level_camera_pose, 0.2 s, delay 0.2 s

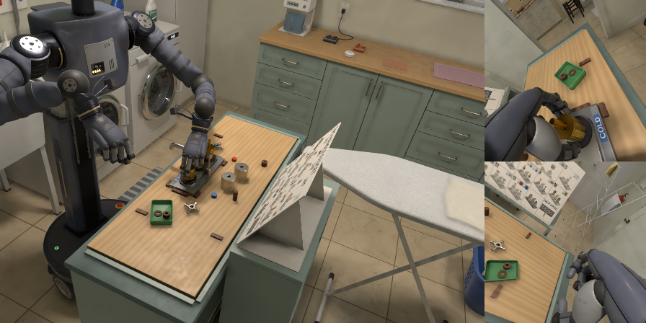R -261 651 849, 0 100 0, 88 0 -48, 21, tips 16 22 107, 17 71 108, 6 44 74, -10 40 66, -22 38 59. L -83 840 1094, 0 100 1, 18 -1 98, 45, tips 15 -17 124, 24 -77 125, 6 -76 125, -10 -42 59, -22 -40 54. Base. Camera 1774, 7 58 81, 99 -12 0
R435663462500600500588500452021t500500500i500500500m500500500r500500500l500500500 L479710523500600501518499598045t500500500i500500500m500500500r500500500l500500500 B500500500

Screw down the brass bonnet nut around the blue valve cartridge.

Rl501500499 L479710523499600501435499576046i499500500r500501505l501501505
